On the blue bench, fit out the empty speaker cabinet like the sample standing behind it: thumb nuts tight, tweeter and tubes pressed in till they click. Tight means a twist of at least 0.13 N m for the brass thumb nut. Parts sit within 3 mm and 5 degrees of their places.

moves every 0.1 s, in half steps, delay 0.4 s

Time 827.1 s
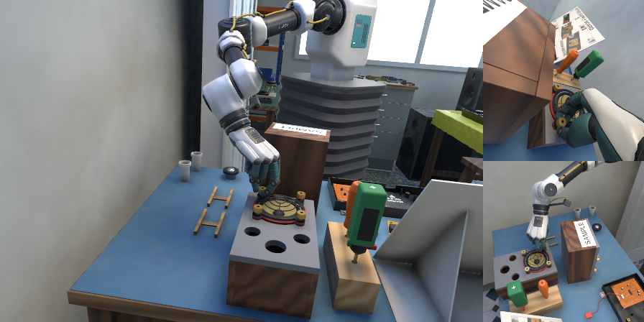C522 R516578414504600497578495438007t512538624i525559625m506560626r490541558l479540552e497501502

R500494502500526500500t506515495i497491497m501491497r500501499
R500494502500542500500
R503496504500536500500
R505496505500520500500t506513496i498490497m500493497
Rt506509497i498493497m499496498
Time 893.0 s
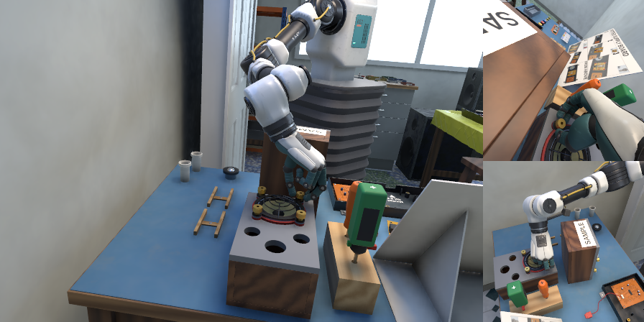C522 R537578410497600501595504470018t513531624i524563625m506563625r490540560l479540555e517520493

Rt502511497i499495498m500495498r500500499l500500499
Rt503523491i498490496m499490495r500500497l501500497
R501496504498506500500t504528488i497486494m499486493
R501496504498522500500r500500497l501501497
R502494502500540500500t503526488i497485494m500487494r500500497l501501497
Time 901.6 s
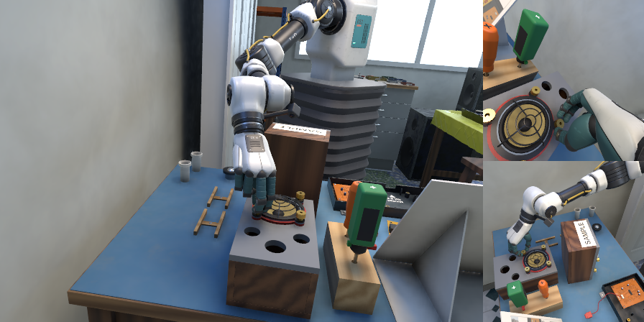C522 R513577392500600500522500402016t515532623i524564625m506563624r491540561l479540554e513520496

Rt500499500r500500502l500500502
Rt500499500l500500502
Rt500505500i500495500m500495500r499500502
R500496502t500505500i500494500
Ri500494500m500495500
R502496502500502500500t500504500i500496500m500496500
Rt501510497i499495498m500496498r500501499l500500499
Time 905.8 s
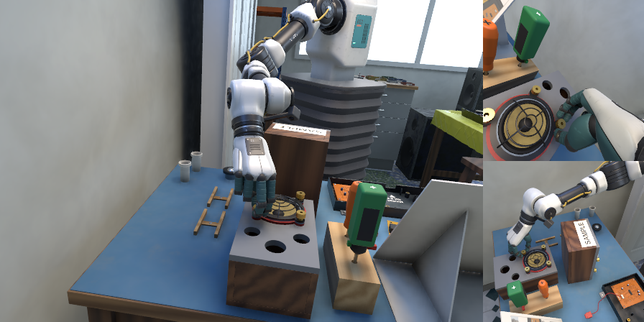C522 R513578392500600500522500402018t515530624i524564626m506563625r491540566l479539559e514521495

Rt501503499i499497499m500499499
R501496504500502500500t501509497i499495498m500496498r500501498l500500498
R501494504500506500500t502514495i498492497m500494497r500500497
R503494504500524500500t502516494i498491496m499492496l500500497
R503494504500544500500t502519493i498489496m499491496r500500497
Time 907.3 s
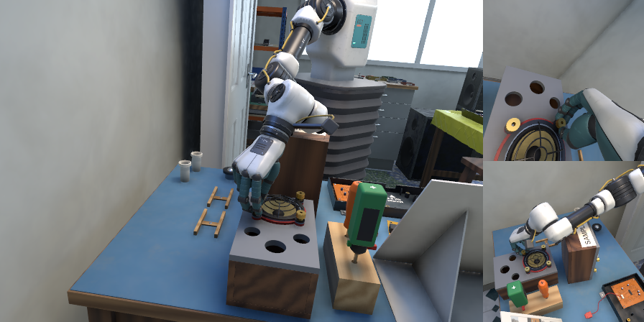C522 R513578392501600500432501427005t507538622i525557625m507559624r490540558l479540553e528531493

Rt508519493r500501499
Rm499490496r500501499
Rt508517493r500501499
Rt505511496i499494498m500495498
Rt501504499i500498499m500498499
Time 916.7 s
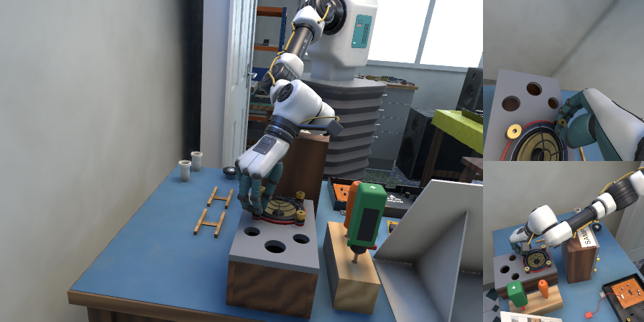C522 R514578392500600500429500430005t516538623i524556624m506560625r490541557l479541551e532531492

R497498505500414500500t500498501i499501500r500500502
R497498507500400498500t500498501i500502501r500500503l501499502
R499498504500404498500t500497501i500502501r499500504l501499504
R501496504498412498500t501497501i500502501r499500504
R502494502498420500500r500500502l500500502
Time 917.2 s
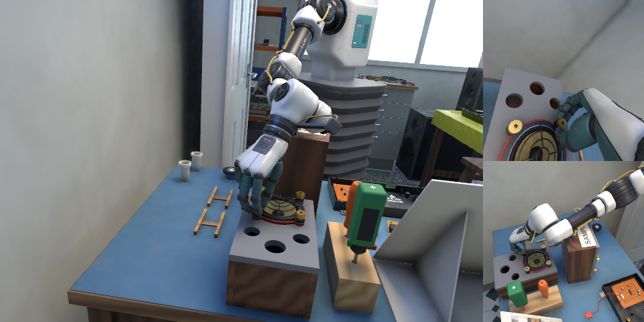C522 R514578392500600501440500420014t514533623i524560624m506564625r491540559l478540554e527530494

R502494502498438500500r500500502l500500501
R502494502498464498500l500500501
hold
R501496504500498500500r500500501l500500501
hold
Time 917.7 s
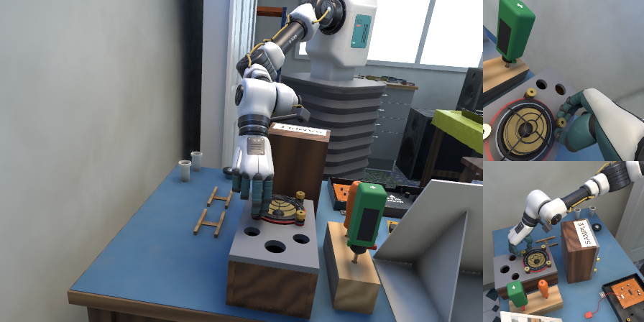C522 R513578392500600501510501400018t515530624i524563625m506564625r490540564l479539558e513522497

R503496504
hold
hold
Rt500504500i500495500m501495500
R503496504500502500500
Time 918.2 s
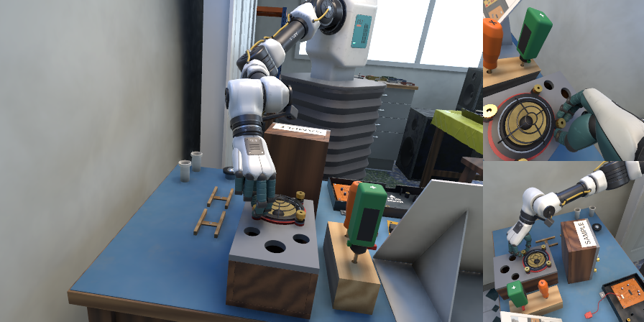C522 R513578392500600500525500403019t515530624i523563625m506564625r490540565l478539559e514520495

Ri500495500m500495500
Rt500503501i500499500m500499500
R501496504500502500500t501509497i499495498m499495497r500500499
R501496504500506500500t503521492i498489496m499490495r500500497l500500498
R503496504500524500500t503527488i498486494m499486493l501500497
R503494504500544500500t503522491i498488496m500489495r500500497
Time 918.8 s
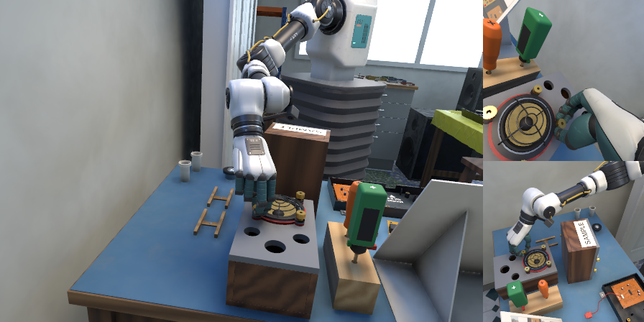C522 R513578392500600500525500403012t515533624i524559626m506561626r490540566l478539559e514520495

R503494504498564500500t503519493i498490496m500490496r500500497l501501498
R502494502498576500500l501501498
R502494502500586502500t506520492m499488495r500500497l500500498
R502496502500602500500m499487494l500500498
R500496502500610502500t509521491i498492497m499485493r500501497l500500498
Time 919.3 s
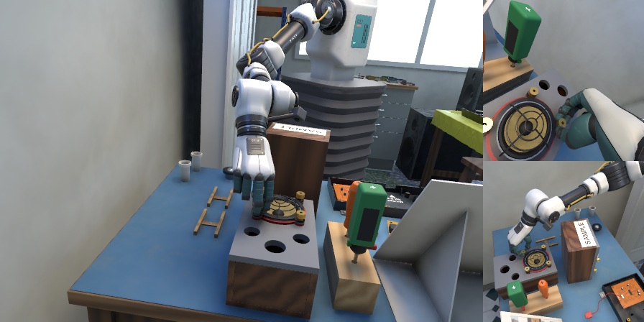C522 R513578392500600500506500400008t513536624i524557625m506560625r490540562l479539556e513522497

R501494504500578502500t506520492i498492497l500501498
R501494504500536502500m500485493r500501498l500501498
Rr500501498
Rt506520492i498492497m499486494l500501499
Rt504516494i499494498m498489496r499501499l500501499
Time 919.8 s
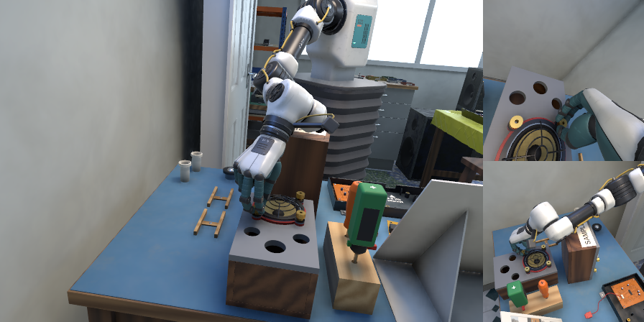C522 R514578392500600500435500424005t512538623i524554624m506560625r490540558l479540553e527531494

Rt502509497i499497499m499494498
Rt501500500i499499500m501499500r500500501l500499500
Rt501498500i499501499m501501499l500499501
Rt500495500i500504500m501504499r501499501
Rt500495500i500505500m501504499
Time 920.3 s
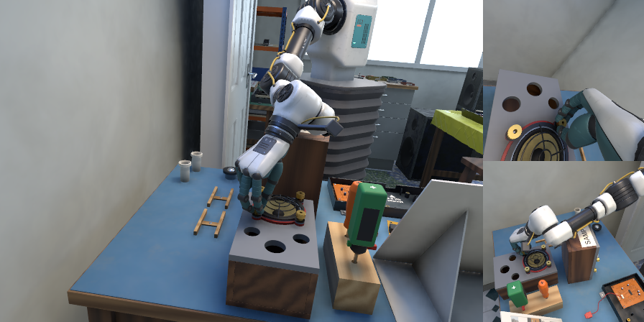C522 R514578392500600500429500430004t512538623i524554624m506560626r490542556l479542551e532531492

Ri500505500r500499501l501500501
Rt502497501i500505501m499500500r500499504l501499504
Rt502497501i500504501r499499506l501499505
Rt502497501i500504501l500499505
Rt502497501r499500505l500499504
hold
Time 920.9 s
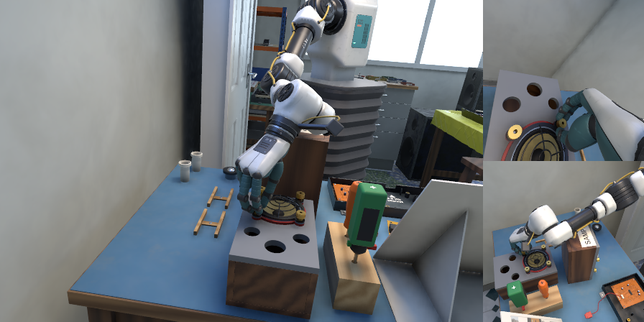C522 R514578392500600500429500430013t512533623i524559624m508565625r491541557l478541552e532531492

hold
hold
R501502504500462500500
R501502504500424500500
R497502505500400500500
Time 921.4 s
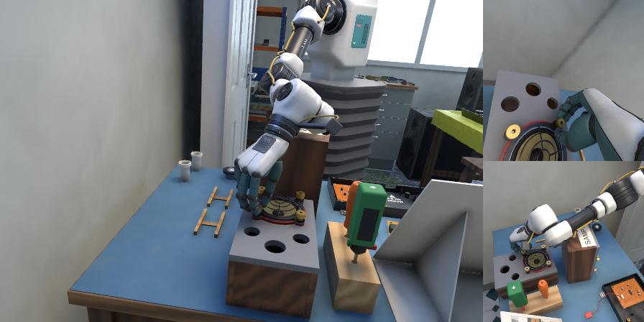C522 R514577392500600500429500430018t514531624i524564625m506564625r490540565l478539559e531531492

R499500504500400500500
R499500504500408498500
R503498504498418498500
R502494502498426498500
R502494502498450500500
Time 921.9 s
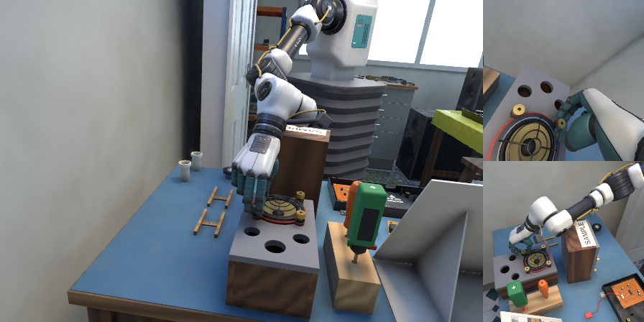C522 R513578392500600501468500405017t516532624i524564625m506564625r490540566l478539559e521528496

R502492502498476500500
R503496504
hold
hold
R503490504t500498500i500502500m500501500
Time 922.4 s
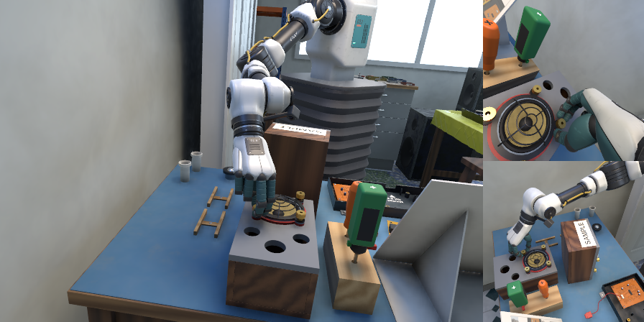C522 R513578392500600500524500403019t515530624i524564625m506564625r490540566l478539559e514521495

R503480504
R503464504502502498500
R503454507501508496500
R511456514502520491500
R516466521504532489500
R516478528506538489500
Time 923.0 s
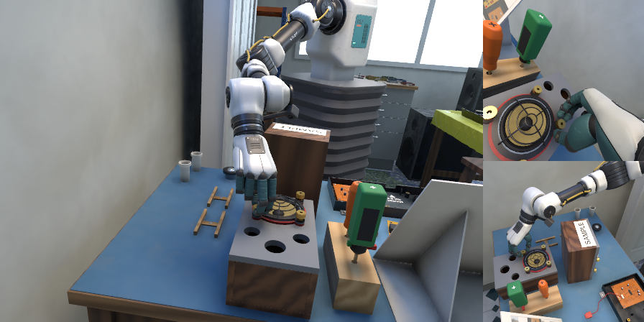C522 R513577392500600500525500403022t515528624i524565625m506565625r490540566l478539559e513520495

R512486532505542493500
R509494537504542499500
R510496539503544504500
R508498539505544505500
R506500540505544505500
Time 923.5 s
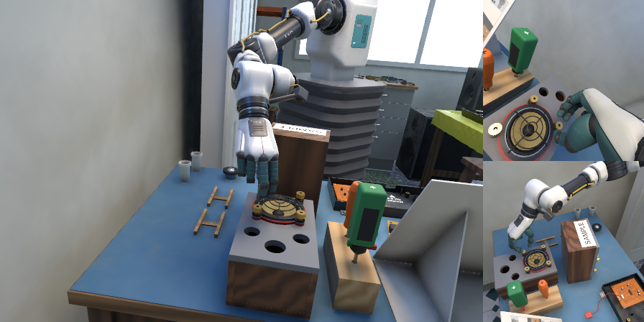C522 R516569395507600502507501400023t515528624i524566625m506565625r490540566l478539559e505515499

R504502540505542505500
R502500540505542505500
R501500538505542503500
R501504536505542503500
R500514531502536502500
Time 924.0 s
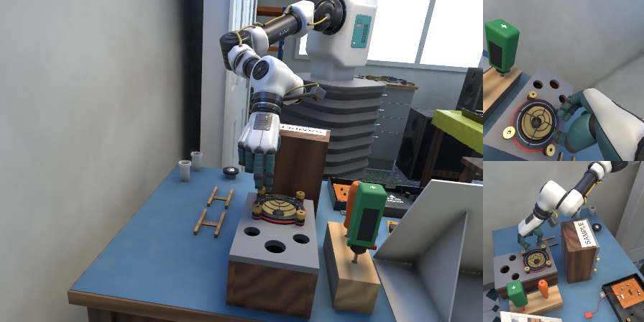C522 R517569404505600503472504404023t515528624i524566625m506565625r490540566l478539559e499510504

R501520524502526502500
R501516514502514500500
hold
R500498502500502500500
hold
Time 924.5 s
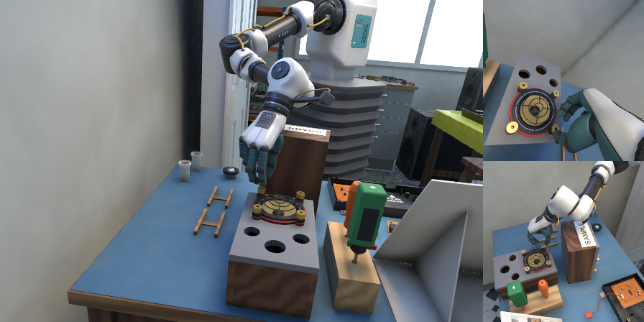C522 R517571412504600504442506419023t515528624i524566625m506565625r490540566l478539559e499514506

hold
R500506502
R500514500
R500518500
R502516500
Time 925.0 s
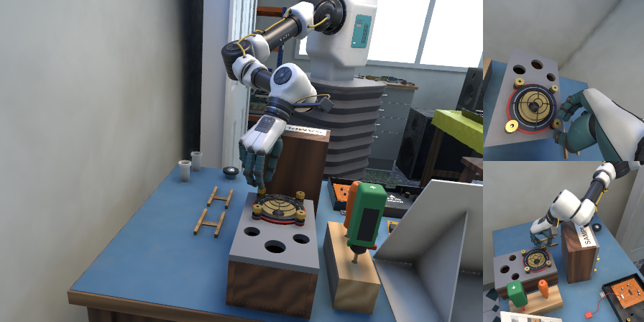C522 R517573414504600505437506423023t515528624i524566625m506565625r490540566l478539559e501517507

R500512502
R502508502
hold
R502498502
hold
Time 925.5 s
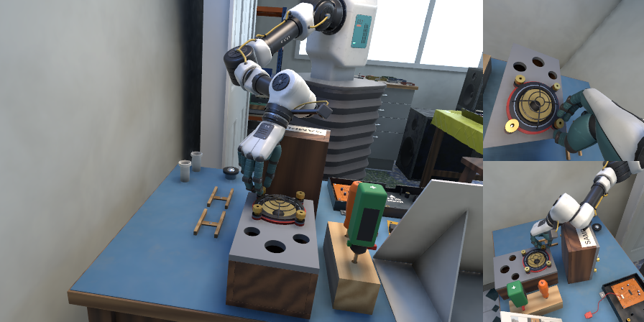C522 R516577413504600505437507423023t515528624i524566625m506565625r490540566l478539559e503521508

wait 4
R502496500
hold
hold
hold
Rt500505500i500496500m500495500
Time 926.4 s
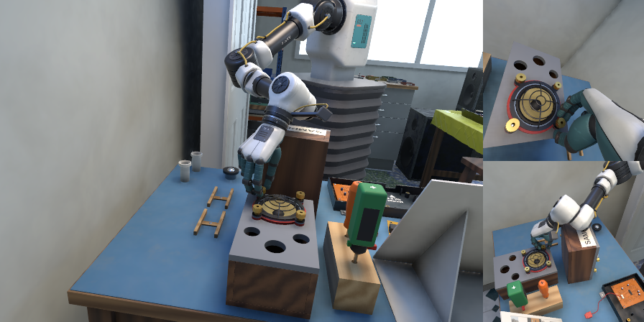C522 R516578413504600505437506423023t515528624i524566625m506565625r490540566l478539559e504523508

R501496504
R501496504500502500500i500496500m500495500
Rt500504500i500495500m500496500
Rt500504500i500495500
R502498502500506500500t500504499i499498499m500497499
R502498502500524500500t502515495i498493497m499492496r500501498l501501498
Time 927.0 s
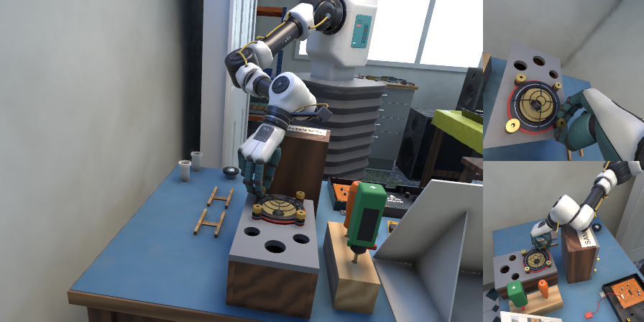C522 R516578413504600505437506423015t515532624i524563625m506561625r490540566l478539559e504523508

R502498502500548500500t503525489i497488495m499488493r500500497
R500496500500580502500t504527488i498487495m499487493l501501497
R500496500500606502500t504524490m500490495r500500497
R502496498500622502500t507526488i498487495m500492496r500500497l501500498
R504496499500618502500t509526488l500500498
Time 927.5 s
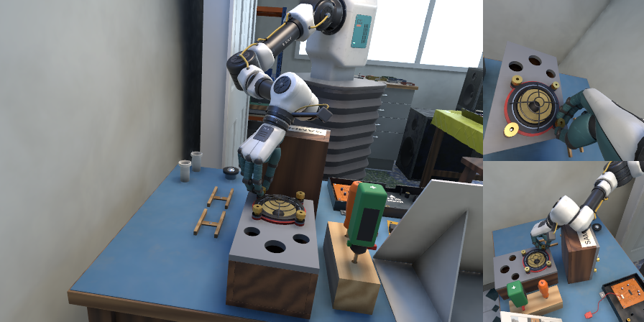C522 R516578413505600504429507430010t514535624i523560625m506558625r490540565l479539558e506524508

R504494501500582502500t513525489i497490496r500500497l500500498
R502494502500538502500t515523490m499488495l500500498
Rt516521491m499486494r500501497l500501498
Rt517521491i498491496l500501498
Rr500501498l500501498
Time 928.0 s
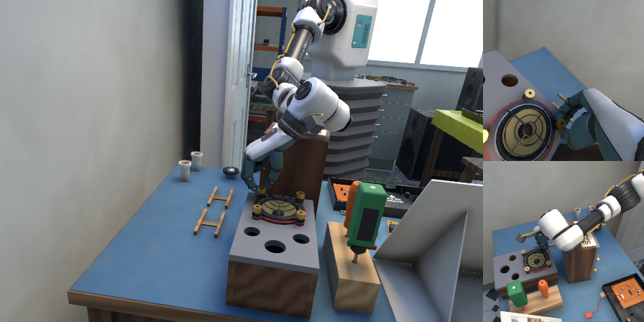C522 R517578413507600500400507507005t506538622i524557624m507559624r490540561l479540555e532534495

Rt508512496i499495498m499494497r500500499l500500499
Rt497500500i499499500m500504501r500499501l500499501
Rt496498500i499500500m500507502
Rt498496500i500502500m500508501
R500496498498498500500
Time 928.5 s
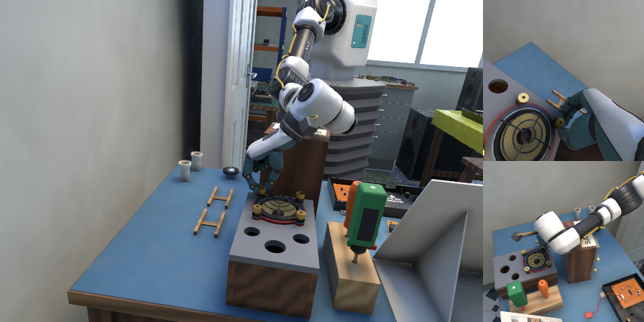C522 R517578414506600500401506516005t511537623i524560625m507554623r490541557l478541552e537533491

hold
R501496504500476500500t501497500r500500501l501500501
R501496504500442500500t504497501m500500501r500500502l501499502
R499496504500412500500t506497502i500501501r500501505l501498503
R497496505500398500500r500500505l501498503
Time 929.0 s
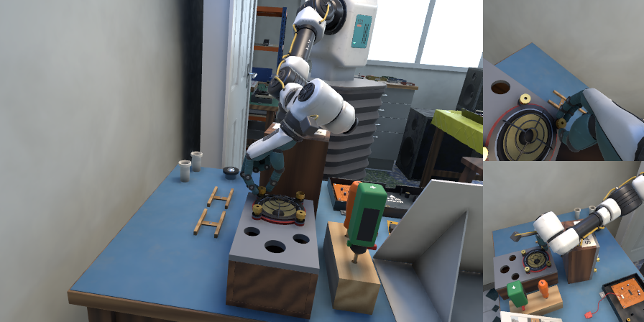C522 R517578413506600499401506515014t507534622i524562625m507563624r490540559l478540553e537533491

R499494504500396500500t504499501r500501503l500500502
R501496504500396498500r500500502l500500502
R505496503500416498500i500501500r500500502
R504496501500452498500t501500500l500500502
Rl500501502
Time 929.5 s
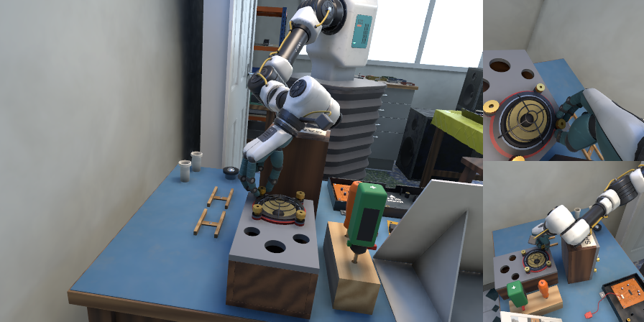C522 R516578413505600503409506459018t513530624i524563626m507564625r490540563l479538556e523534501

R502496500
hold
hold
hold
hold
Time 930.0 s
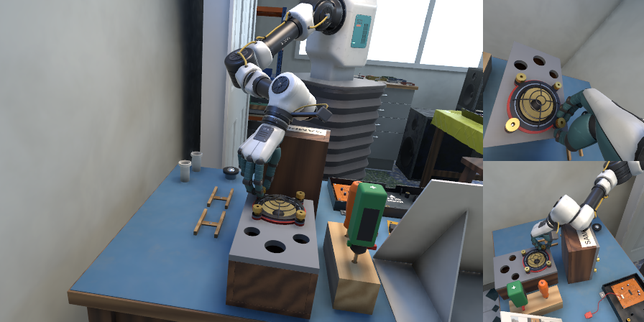C522 R516578413504600505437506423019t515530624i524564626m507564625r490540566l479539559e504523508

hold
R502496502t500505500i500494500m500495500
hold
Rt500505500i499494500m500495500
R502496502500502500500t501502499i499497499m500499499
Rt502512496i498493497m499495497r500501498l500500498
R502498502500506500500t503522491i498488495m499491495r500500497l501500497
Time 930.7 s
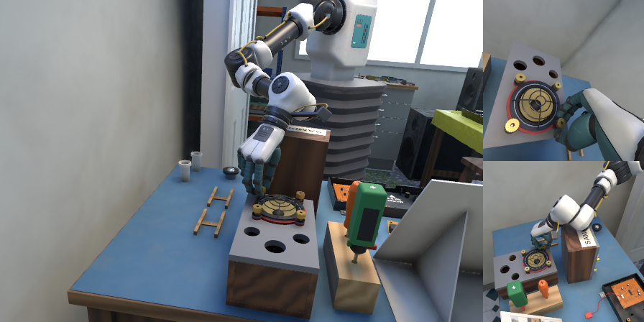C522 R516578413504600505437506423018t515531624i524563626m507563625r490540566l479539560e504523508

R500496502500524500500t503524490i497486495m499489495
R500496502500548500500t504526488i497486494m499488494r500500497l501501497
R498496500500582502500t504525489r500500497
R498496500500608502500t506526489i497486495m500488495l500500498
R502494502500624502500i497486495m500490496r500500497l500500498
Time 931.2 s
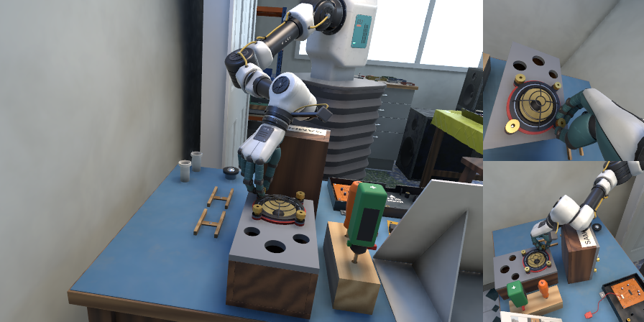C522 R516578413504600505435506424009t514535624i524559625m506559625r490540564l479539558e504523508

R504494501500618502500t510525489i498487495m500492497l500500498
R504496501502580502500t513521492i498490496m499493497r500501497l500501498
Rt511514496i498494497m500494497l500501498
R501494504500508500500t512509498i498496499m500494498l500501498
Rt511507499i498497499m500495498r499501499
